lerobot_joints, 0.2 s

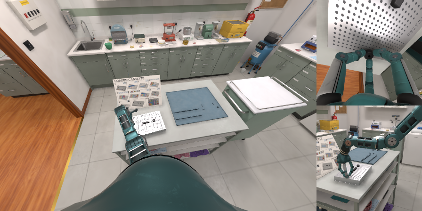R joints -31 33 60 -10 -67 -159, 514 254 60, -19 -4 -98, -96 -20 20, 22, tips 0 -19 153, 17 10 153, -16 9 153. Torso joints 810. Base. Camera 106 3 840, 63 2 -78, 3 -100 0
{"j1.pos": -31.3, "j2.pos": 33.3, "j3.pos": 60.4, "j4.pos": -9.9, "j5.pos": -66.6, "j6.pos": -159.0, "grip.pos": 15, "thumb_x.pos": 0.0, "thumb_y.pos": -19.3, "thumb_z.pos": 152.9, "index_x.pos": 17.0, "index_y.pos": 9.8, "index_z.pos": 152.7, "middle_x.pos": -16.0, "middle_y.pos": 9.3, "middle_z.pos": 153.4, "t1.pos": 810.4, "forward.pos": 0.0, "left.pos": 0.0, "turn_left.pos": 0.0}

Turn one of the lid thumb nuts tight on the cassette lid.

{"j1.pos": -32.3, "j2.pos": 34.4, "j3.pos": 58.3, "j4.pos": -21.1, "j5.pos": -72.9, "j6.pos": -131.3, "grip.pos": 5, "thumb_x.pos": 0.0, "thumb_y.pos": -15.1, "thumb_z.pos": 150.9, "index_x.pos": 12.9, "index_y.pos": 7.3, "index_z.pos": 150.7, "middle_x.pos": -10.6, "middle_y.pos": 6.3, "middle_z.pos": 150.3, "t1.pos": 810.4, "forward.pos": 0.0, "left.pos": 0.0, "turn_left.pos": 0.0}
